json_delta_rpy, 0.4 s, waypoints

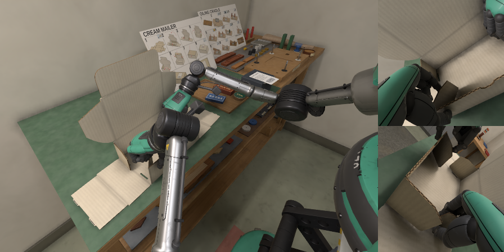R 580 -97 18, 14 6 -99, 4 100 6, 0, tips 17 41 123, 20 55 125, 4 52 126, -12 52 121, -26 50 109. L 497 92 66, 2 0 -100, -100 -6 -2, 19, tips 14 -23 124, 16 -70 124, 6 -44 68, -10 -40 60, -21 -40 54. Base. Camera 213 290 477, 47 -60 -65, -79 -61 -1

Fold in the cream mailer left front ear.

{"right": {"position": {"x": 2.5, "y": -0.4, "z": -23.0}, "rotation": {"roll": -0.3, "pitch": 1.0, "yaw": -0.1}, "thumb": {"thumb_x": -1.1, "thumb_y": 8.3, "thumb_z": -2.5}, "index": {"index_x": -0.1, "index_y": -6.5, "index_z": -1.9}, "middle": {"middle_x": 0.1, "middle_y": -3.4, "middle_z": -1.4}, "ring": {"ring_x": 0.0, "ring_y": 0.1, "ring_z": 0.0}, "little": {"little_x": -1.6, "little_y": 0.0, "little_z": 0.9}}, "left": {"position": {"x": -1.3, "y": -13.1, "z": -2.7}, "rotation": {"roll": -0.3, "pitch": 0.7, "yaw": -0.4}, "grip": 0.04, "thumb": {"thumb_x": 1.5, "thumb_y": -11.7, "thumb_z": -1.1}, "index": {"index_x": 0.4, "index_y": 9.3, "index_z": -0.6}, "middle": {"middle_x": 0.0, "middle_y": 0.0, "middle_z": -5.0}, "ring": {"ring_x": 0.0, "ring_y": -0.9, "ring_z": -2.9}, "little": {"little_x": 0.0, "little_y": 0.0, "little_z": -2.0}}, "base": {"forward": 0.1, "left": 0.0, "turn_left": 0.0}}
